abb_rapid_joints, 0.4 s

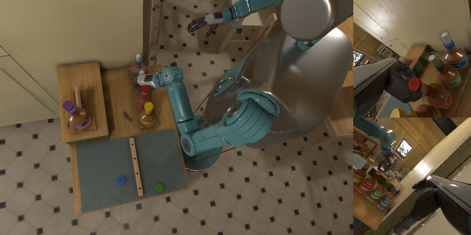R joints 0 72 -39 125 30 -7 22, 354 -201 332, 33 34 -88, 62 63 48, 96, tips 15 -12 123, 21 106 124, 4 106 125. L joints 8 12 -34 106 -20 -87 56, 415 161 233, 1 5 -100, -92 -40 -3, 36, tips 15 -21 124, 24 -72 125, 7 -73 125. Torso joints 547. Base. Camera 165 535 1194, 4 -33 -94, -83 -54 15
T_ROB_R: MoveAbsJ [0.2,71.9,-38.7,125.3,30.0,-6.7,21.9], vmax, fine, tool0;
T_ROB_R: g_MoveTo 96.0;
T_ROB_R: Set_thumb [15.0,-12.1,123.1];
T_ROB_R: Set_index [21.2,105.7,124.2];
T_ROB_R: Set_middle [4.1,106.4,125.3];
T_ROB_L: MoveAbsJ [8.4,11.6,-34.1,106.4,-19.8,-87.0,55.9], vmax, fine, tool0;
T_ROB_L: g_MoveTo 35.9;
T_ROB_L: Set_thumb [14.9,-21.3,124.2];
T_ROB_L: Set_index [23.6,-71.6,125.1];
T_ROB_L: Set_middle [6.8,-72.7,124.7];
Set_torso [547.4];
Set_base [0.0,0.0,0.0];

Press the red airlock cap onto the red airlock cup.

T_ROB_R: Set_thumb [15.0,-12.0,123.1];
T_ROB_R: Set_index [21.2,105.6,124.3];
T_ROB_R: Set_middle [4.0,106.3,125.3];
T_ROB_L: MoveAbsJ [8.3,11.6,-34.1,106.2,-19.8,-86.8,55.9], vmax, fine, tool0;
T_ROB_L: g_MoveTo 44.6;
T_ROB_L: Set_thumb [14.9,-18.0,124.1];
T_ROB_L: Set_index [23.6,-76.5,125.1];
T_ROB_L: Set_middle [6.7,-77.6,124.8];
